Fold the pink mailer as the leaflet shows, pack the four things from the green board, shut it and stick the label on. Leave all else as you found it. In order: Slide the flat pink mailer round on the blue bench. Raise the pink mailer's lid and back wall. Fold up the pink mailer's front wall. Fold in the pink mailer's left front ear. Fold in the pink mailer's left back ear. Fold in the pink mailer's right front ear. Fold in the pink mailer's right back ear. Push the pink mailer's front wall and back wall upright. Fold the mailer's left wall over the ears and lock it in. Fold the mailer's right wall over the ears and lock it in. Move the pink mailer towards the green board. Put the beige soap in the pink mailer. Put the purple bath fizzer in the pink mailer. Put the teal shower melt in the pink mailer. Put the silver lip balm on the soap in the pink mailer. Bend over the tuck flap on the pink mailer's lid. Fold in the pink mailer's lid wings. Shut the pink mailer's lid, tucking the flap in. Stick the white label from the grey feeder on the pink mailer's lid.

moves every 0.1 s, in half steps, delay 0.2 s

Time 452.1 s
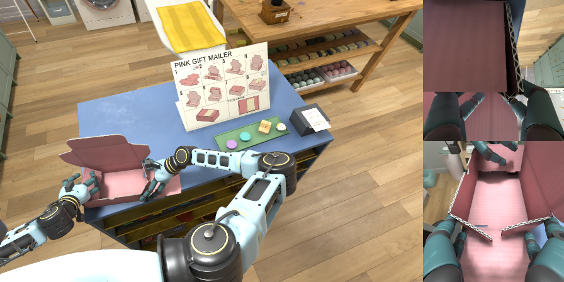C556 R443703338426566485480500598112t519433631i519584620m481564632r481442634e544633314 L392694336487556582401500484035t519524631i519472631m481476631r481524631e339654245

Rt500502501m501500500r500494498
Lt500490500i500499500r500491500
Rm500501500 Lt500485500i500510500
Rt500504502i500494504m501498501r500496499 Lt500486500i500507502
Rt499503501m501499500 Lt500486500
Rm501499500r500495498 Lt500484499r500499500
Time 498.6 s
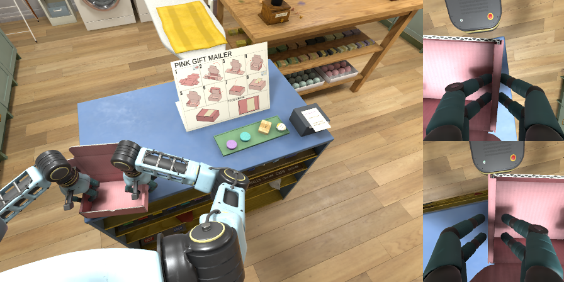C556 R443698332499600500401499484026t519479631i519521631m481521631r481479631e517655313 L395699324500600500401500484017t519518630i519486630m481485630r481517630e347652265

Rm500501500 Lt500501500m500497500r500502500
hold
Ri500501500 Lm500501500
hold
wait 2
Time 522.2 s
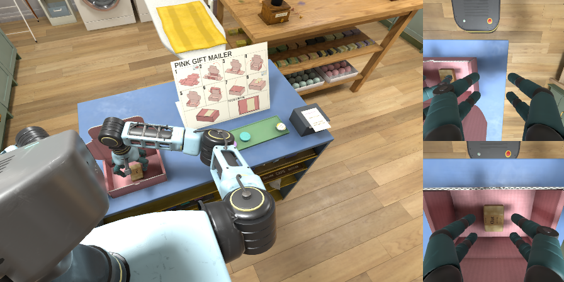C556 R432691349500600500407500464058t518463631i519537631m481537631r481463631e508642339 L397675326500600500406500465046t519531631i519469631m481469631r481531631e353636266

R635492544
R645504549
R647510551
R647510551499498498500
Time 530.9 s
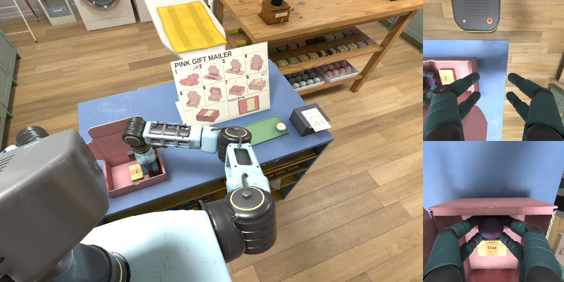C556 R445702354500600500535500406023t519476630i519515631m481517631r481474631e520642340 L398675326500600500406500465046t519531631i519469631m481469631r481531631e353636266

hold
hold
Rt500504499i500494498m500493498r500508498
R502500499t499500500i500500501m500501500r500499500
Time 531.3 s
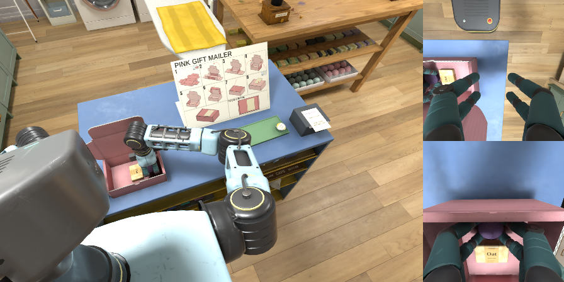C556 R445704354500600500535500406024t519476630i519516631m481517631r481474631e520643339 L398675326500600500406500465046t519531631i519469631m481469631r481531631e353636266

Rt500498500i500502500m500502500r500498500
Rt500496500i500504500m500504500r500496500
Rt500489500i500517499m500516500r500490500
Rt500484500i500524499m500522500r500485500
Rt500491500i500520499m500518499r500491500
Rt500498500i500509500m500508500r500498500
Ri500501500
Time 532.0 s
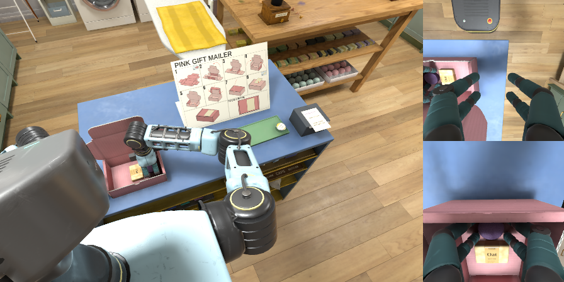C556 R445705354500600500535500406054t519462631i519533631m481533631r481462631e520643339 L398675326500600500406500465046t519531631i519469631m481469631r481531631e353636266

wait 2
R501498497
R501496497
R501492497
R502484499
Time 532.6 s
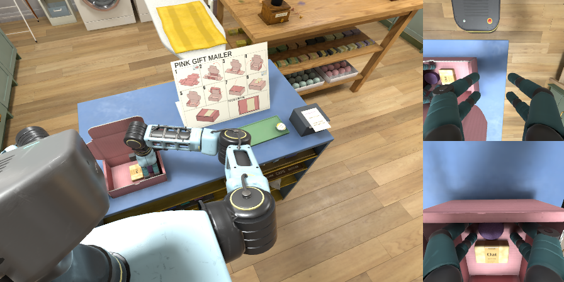C556 R445705354500600500535500406058t519463631i519537631m481538631r481462631e520643339 L398675326500600500406500465046t519531631i519469631m481469631r481531631e353636266

R502474499
R501454497
R503430495
R510410492
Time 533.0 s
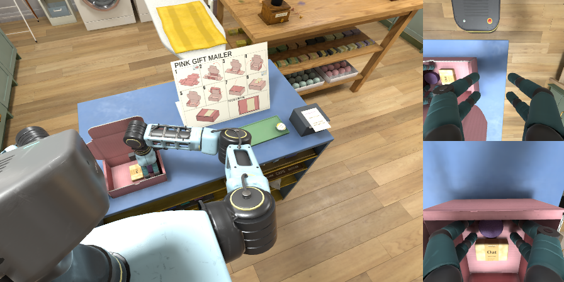C556 R445703354500600500535500406058t519463631i519537631m481537631r481462631e520643340 L398675326500600500406500465046t519531631i519469631m481469631r481531631e353636266

R522400489
R550414492500502500500
R583444498499504498500
R614474507499508498500
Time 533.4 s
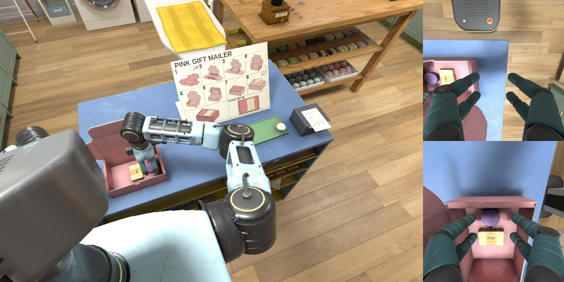C556 R447689353499600501535501406058t519463631i519537631m481537631r481462631e524638342 L398675326500600500406500465046t519531631i519469631m481469631r481531631e353636266

R635498513499508498500
R643508518500510500500
R645512524497510499500
R642510535497510499500
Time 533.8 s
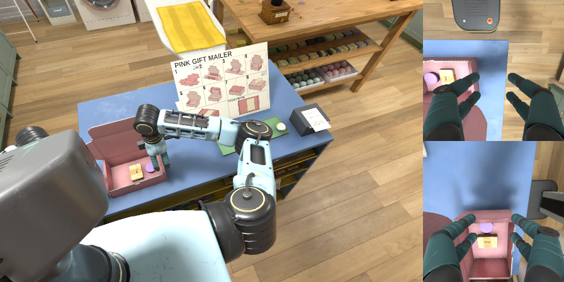C556 R460684354500600501532501405058t519463631i519537631m481537631r481462631e536636341 L398675326500600500406500465046t519531631i519469631m481469631r481531631e353636266

R636510548499510498500
R633508558499508498500
R629508565501510497500
R628506570499510498500
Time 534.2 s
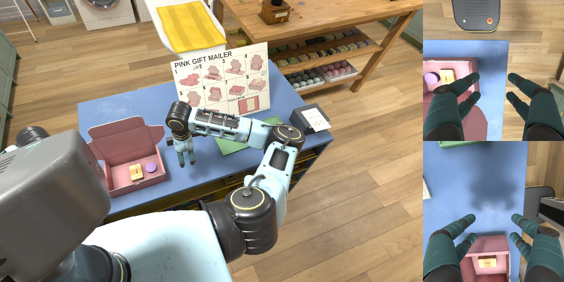C556 R484686360499600500527500404058t519463631i519537631m481537631r481462631e558631333 L398675326500600500406500465046t519531631i519469631m481469631r481531631e353636266

R627506572500510500500
R627506574502510499500
R627506574502508499500
R627506574502508499500
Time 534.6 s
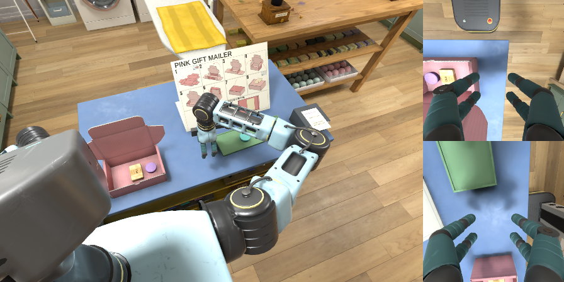C556 R504688371500600499522499402058t519463631i519537631m481537631r481462631e568626327 L398675326500600500406500465046t519531631i519469631m481469631r481531631e353636266

R627504574502508499500
R626504575502510499500e512484492
R626504575501510497500e504488499
R604504561501508497500
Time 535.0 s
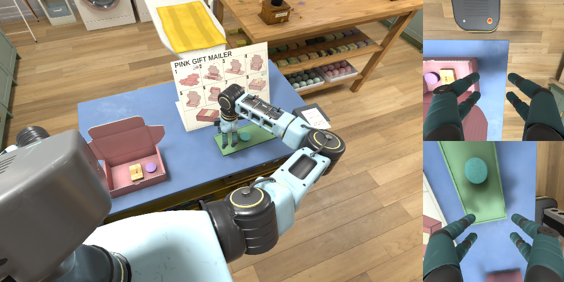C556 R521689382499600500518500402058t519463631i519537631m481537631r481462631e571624324 L398675326500600500406500465046t519531631i519469631m481469631r481531631e353636266

R569502538
hold
R510498505502502499500
hold
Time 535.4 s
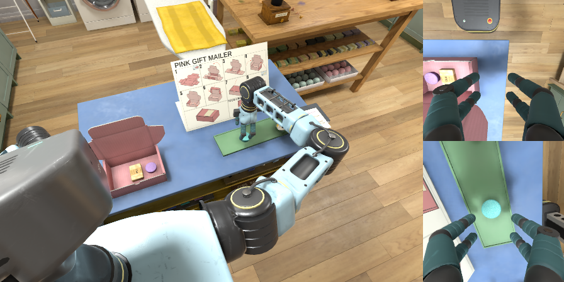C556 R538690392500600500514500401058t519463631i519537631m481537631r481462631e572622324 L398675327500600500406500465046t519531631i519469631m481469631r481531631e353636266

R499498498
hold
R501510497t500505500i500495500m500495500r500505500
R505530496
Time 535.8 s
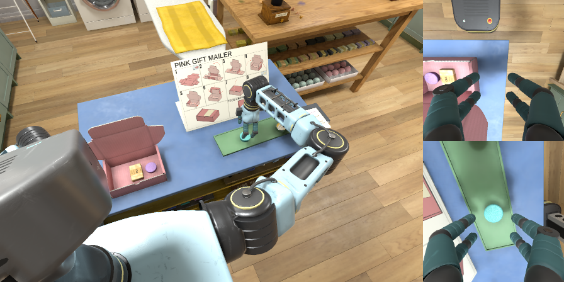C556 R540690393500600500513500401058t519463631i519537631m481537631r481462631e572622324 L398675326500600500406500465046t519531631i519469631m481469631r481531631e353636266

R508548498t500505500i500495500m500495500r500505500
R508558498t500505500i500495500m500495500r500505500
R503558497t500505500i500495500m500495500r500505500
R501554497t500505500i500495500m500495500r500505500
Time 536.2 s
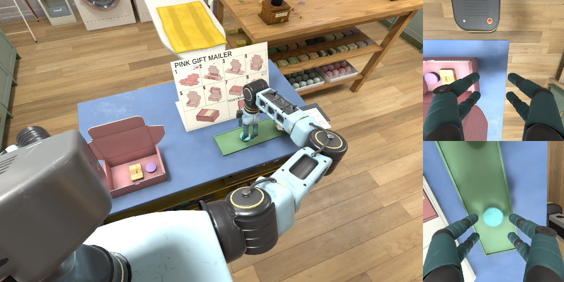C556 R541694393500600500513500401049t519468631i519533631m481533631r481467631e571623324 L398675326500600500406500465046t519531631i519469631m481469631r481531631e353636266

R501540497t500505500i500495500m500495500r500505500
R501524497t500505500i500496500m500495500r500505500
R499510498t500504500i500496500m500495500r500505500
Rt500504500i500496500m500495500r500505500
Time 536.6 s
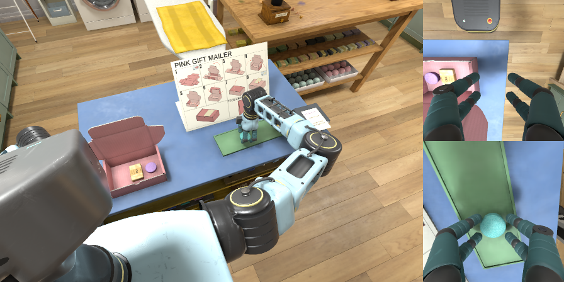C556 R541702393500600500513500401037t519474631i519527631m481528631r481472631e570626324 L398675326500600500406500465046t519531631i519469631m481469631r481531631e353636266

Rt500502500i500496500m500495500r500505500
Rt500499500i500496500m500499500r500499500
Rt500501500i500499500m500497499r500502499
Rt500505499i500494499m500492498r500508498
Rt500509498i500489497m500486496r500515496
Rt500510497i500486496m500484495r500517495
Rr500515495
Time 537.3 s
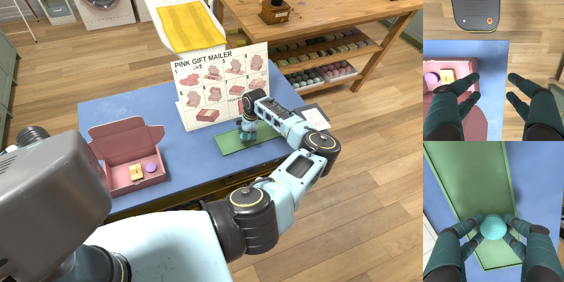C556 R541703393500600500513500401029t519478631i519523631m481524631r481477631e570627325 L398675326500600500406500465046t519531631i519469631m481469631r481531631e353636266

hold
R499498496
hold
hold
R499498496
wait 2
R499472496
R494446496
R479428486
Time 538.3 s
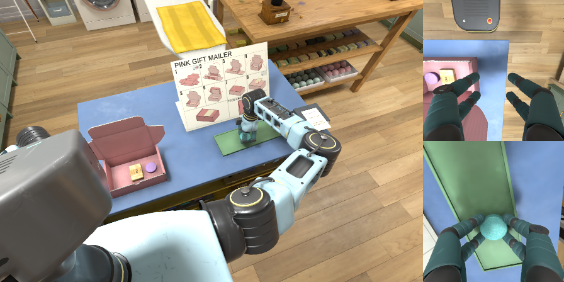C556 R541703392500600500513500401027t519479630i519522631m481523631r481477631e570626324 L398675326500600500406500465046t519531631i519469631m481469631r481531631e353636266

R455430473500498500500
R426446453500496500500
R397466437500494500500
R380478428500492500500
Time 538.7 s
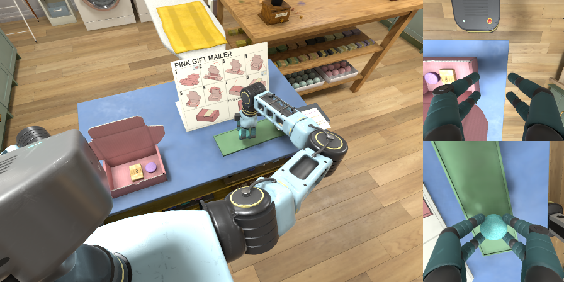C556 R537694390500600501513501401027t519479630i519522631m481523631r481478631e572624323 L398675326500600500406500465046t519531631i519469631m481469631r481531631e353636266

R371486420498492501500
R368488419498492501500e476514523
R368490419498492501500
R369488421498492501500
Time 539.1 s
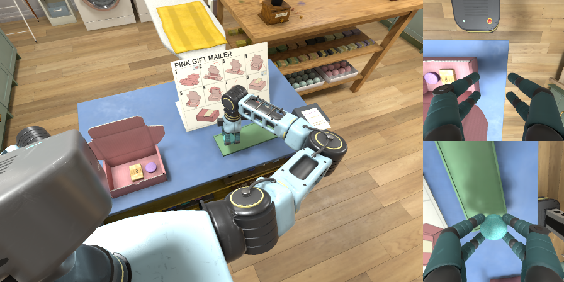C556 R517690378500600501517501402027t519479630i519522631m481523631r481478631e571624324 L398675326500600500406500465046t519531631i519469631m481469631r481531631e353636266

R368490419498492501500i500486495r500514496
R369488421500492500500
R369490421500492500500
R367488428501492502500
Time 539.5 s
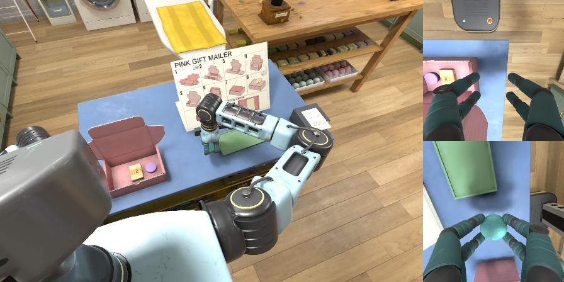C556 R497689367501600500522500402027t519479630i519522631m481523631r481477631e564628330 L398675326500600500406500465046t519531631i519469631m481469631r481531631e353636266

R364488433499492503500t499505499i500491498m500489497r500510498
R361488442499492503500
R358488452498492501500i500491497
R355488457500492500500r500510497
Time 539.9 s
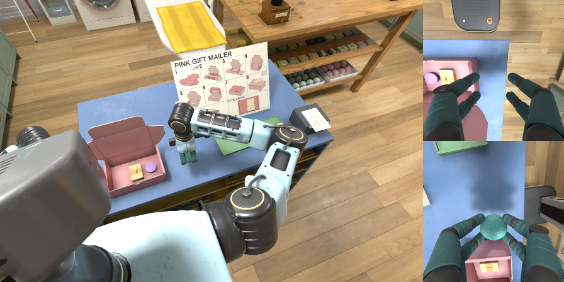C556 R479687357500600500525500403028t519478631i519522631m481523631r481477631e554633335 L398675326500600500406500465046t519531631i519469631m481469631r481531631e353636266

R355486461500492500500t500507498i500490497m500488497r500512497
R353488462501492502500t500508498i500488497m500486496r500513496e360504523
R353486464501492502500t500509497i500487496m500485495r500515495
R353488464501494502500
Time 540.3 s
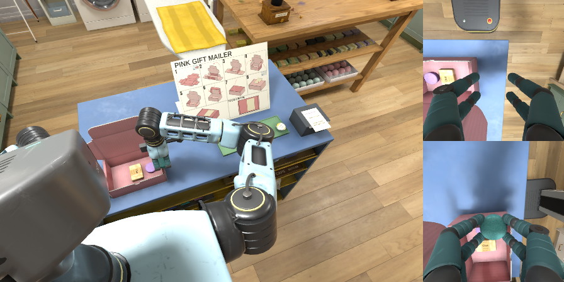C556 R457686351501600500529499404028t519478631i519522631m481523631r481477631e534637341 L398675326500600500406500465046t519531631i519469631m481469631r481531631e353636266

R355486463501492502500
R355486463
R362488465501492502500
R399490474
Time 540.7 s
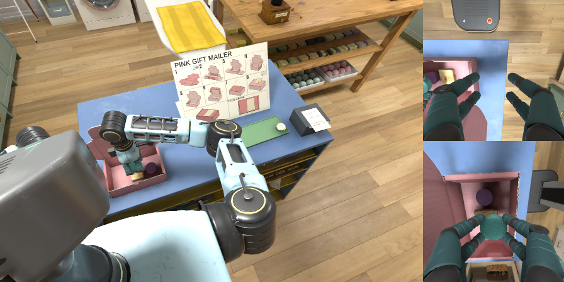C556 R431684345501600499533499406027t519479630i519522631m481523631r481477631e507636341 L398675326500600500406500465046t519531631i519469631m481469631r481531631e353636266

R443494485
hold
hold
hold
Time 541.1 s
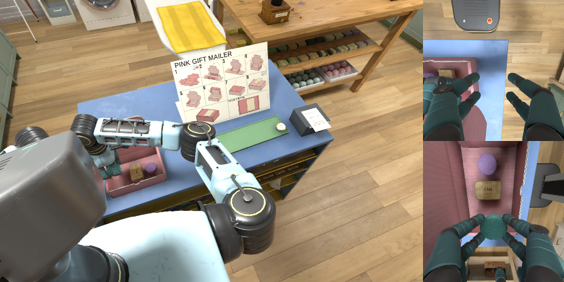C556 R418683342501600500536499407027t519479630i519522631m481523631r481477631e495634338 L397675326500600500406500465046t519531631i519469631m481469631r481531631e353636266

hold
hold
hold
hold
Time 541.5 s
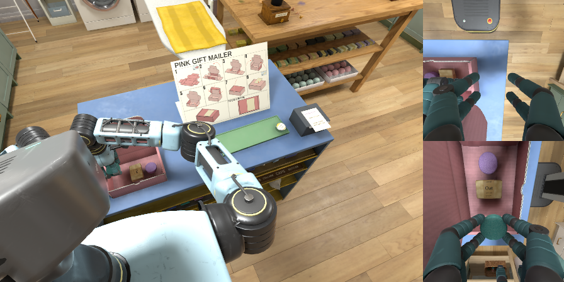C556 R418683342500600500536500407027t519479630i519522631m481523631r481477631e494634338 L398675326500600500406500465046t519531631i519469631m481469631r481531631e353636266

R504500501
hold
hold
hold
R501536504
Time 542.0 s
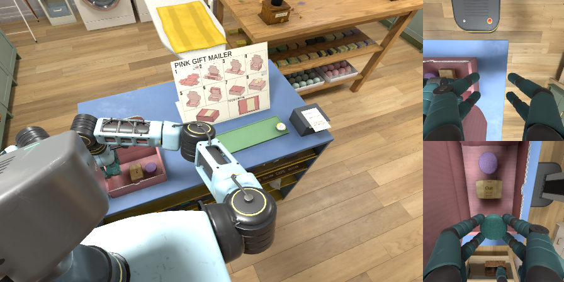C556 R418683342500600500536500407027t519479630i519522631m481523631r481477631e494634338 L397675326500600500406500465046t519531631i519469631m481469631r481531631e353636266

R499572509
R499602509
R500608506
R503592501
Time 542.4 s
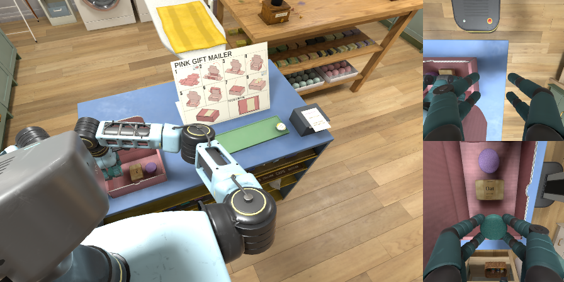C556 R418689343501600500536499407027t519479630i519522631m481523631r481477631e494636337 L397675326500600500406500465046t519531631i519469631m481469631r481531631e353636266

R504572499
R504542499503500501500
hold
R502506499
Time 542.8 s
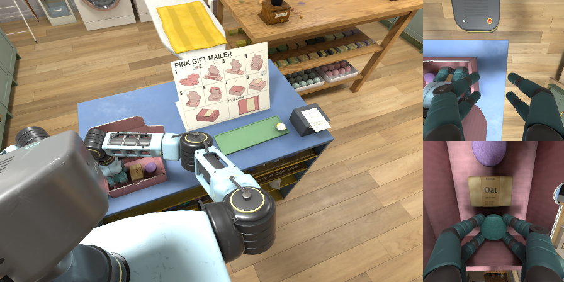C556 R418703344501600499536499407027t519479630i519522631m481523631r481477631e493641334 L397675326500600500406500465046t519531631i519469631m481469631r481531631e353636266

hold
Rt500505499i500491497m500490497r500510497
hold
Rt500504499i500492498m500491498r500508498
Rt500502499i500497499m500497499r500503499
Rt500499500i500501500m500501500r500499500
Rt500497500i500503500m500503500r500497500
Rt500495500i500505500m500505500r500495500
Rt500485500i500514500m500514500r500486500
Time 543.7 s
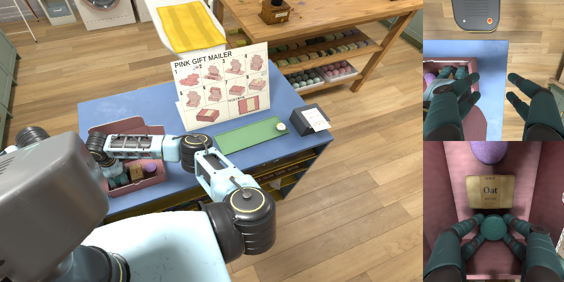C556 R418705344500600500536500407030t519478630i519524631m481525631r481476631e493642334 L397675326500600500406500465046t519531631i519469631m481469631r481531631e353636266

Ri500514500
Rt499491500i500509500m500508500r500491500
hold
Rr500499500
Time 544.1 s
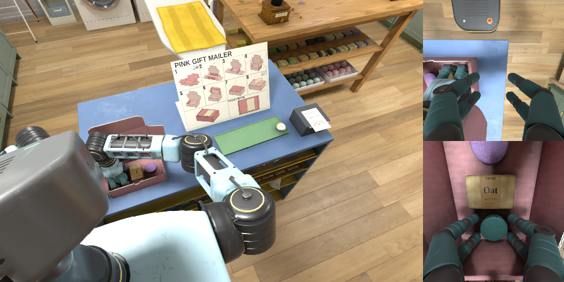C556 R418705344500600500536500407052t519466631i519533631m481534631r481466631e493642334 L397675326500600500406500465046t519531631i519469631m481469631r481531631e353636266

hold
R502496499
hold
R504492499
R504490499
R504478499
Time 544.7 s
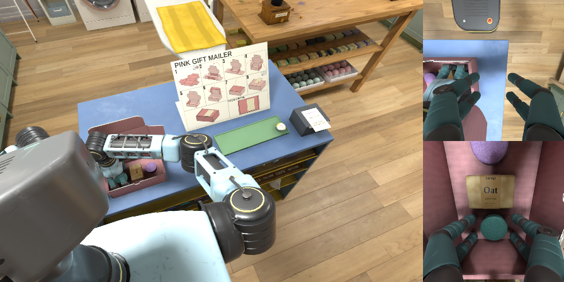C556 R417704344500600500536500407057t518463631i519537631m481537631r481463631e493642334 L397675326500600500406500465046t519531631i519469631m481469631r481531631e353636266

R502464499
R503436497
R506414494
R520402491500506500500
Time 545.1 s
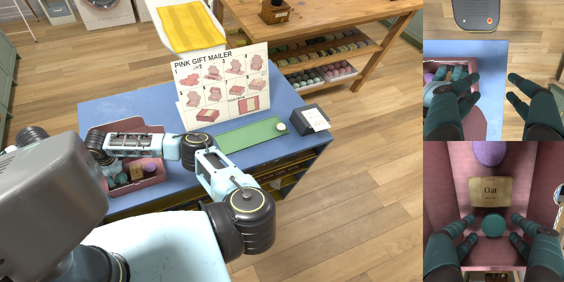C556 R418701344500600500536500407057t518463631i519537631m481537631r481463631e494641334 L397675326500600500406500465046t519531631i519469631m481469631r481531631e353636266

R539404491500516500500
R573428504501532502500
R606458516501548502500
R631484527501560502500e626510524
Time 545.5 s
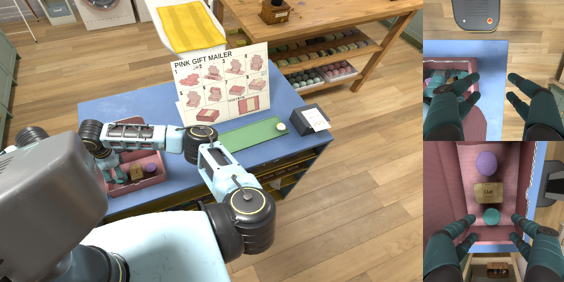C556 R421687343500600501532501405057t518463631i519537631m481537631r481463631e496637338 L397675326500600500406500465046t519531631i519469631m481469631r481531631e353636266

R643498531501566502500e637514514
R647504532501570504500
R649506531501570504500
R650508533503570501500
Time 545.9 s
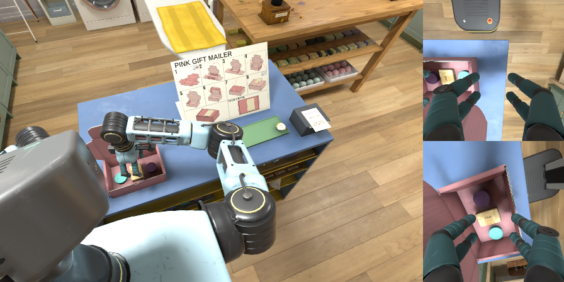C556 R439684347498600502502502400057t518463631i519537631m481537631r481463631e513638342 L398675326500600500406500465046t519531631i519469631m481469631r481531631e353636266

R650508533503570501500
R648508535501572502500
R648506535501572502500
R646506541501572502500
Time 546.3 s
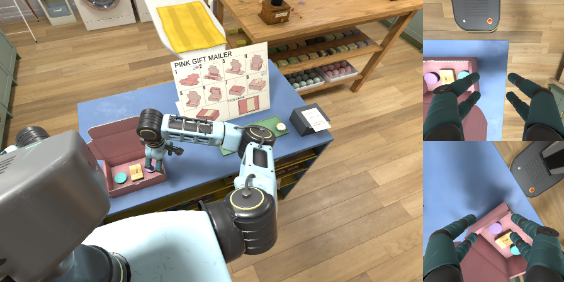C556 R464685353497600504461503408057t518463631i519537631m481537631r481463631e541639338 L398675326500600500406500465046t519531631i519469631m481469631r481531631e353636266

R643506546503570501500
R641504553503570501500
R639504558503570501500
R638502560503570501500
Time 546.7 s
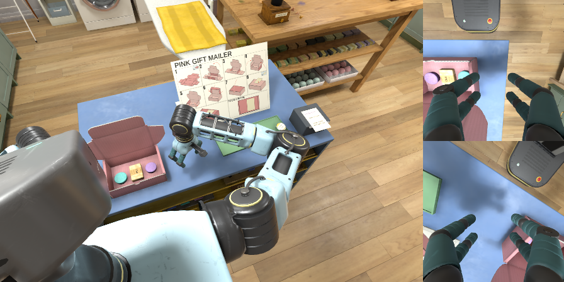C556 R486686360497600506430502429057t518463631i519537631m481537631r481463631e560635330 L398675326500600500406500465046t519531631i519469631m481469631r481531631e353636266

R636502561503570503500
R636502561503568503500
R636502563503568503500
R636502563503568503500
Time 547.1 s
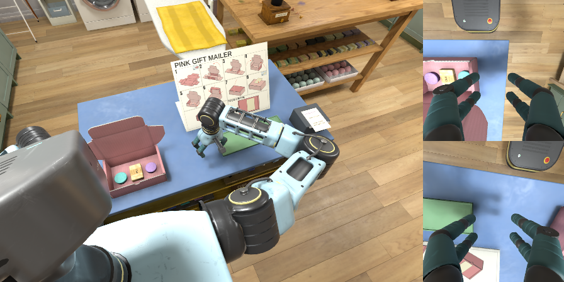C556 R507686370498600508409501459057t518463631i519537631m481537631r481463631e572627322 L398675326500600500406500465046t519531631i519469631m481469631r481531631e353636266

R634500563503570503500
R634500561503570501500
R634500561503570501500
R634502561503570501500
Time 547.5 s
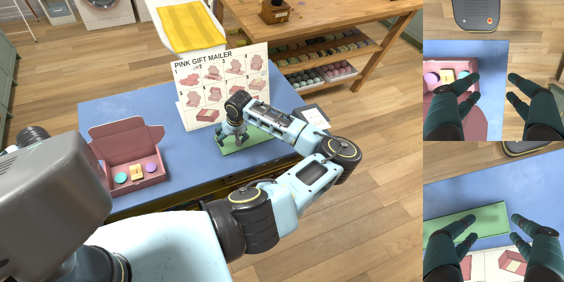C556 R526687378499600509400500490057t518463631i519537631m481537631r481463631e577622317 L398675326500600500406500465046t519531631i519469631m481469631r481531631e353636266

R634502561505570503500
R636502561505570503500
R634502561505570503500
R634502561503570501500
